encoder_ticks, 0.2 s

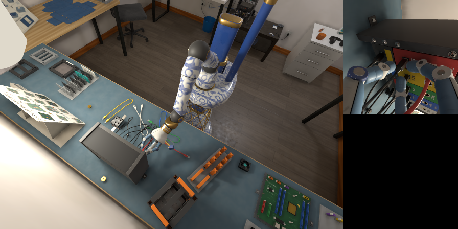R joints 11 41 10 109 32 -35 5, 708 -105 128, 82 -31 -48, 22 -60 77, 22, tips 0 -18 146, 17 10 146, -17 9 146. Torso joints 515. Base. Camera 915 93 953, -49 -18 -85, -44 89 7
2178,2510,2161,3287,2409,1646,2103,22,0,-18,146,17,10,146,-17,9,146,515,0,0,2048

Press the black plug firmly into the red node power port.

2180,2515,2161,3282,2405,1646,2105,22,0,-18,146,17,10,146,-17,9,146,515,0,0,2048
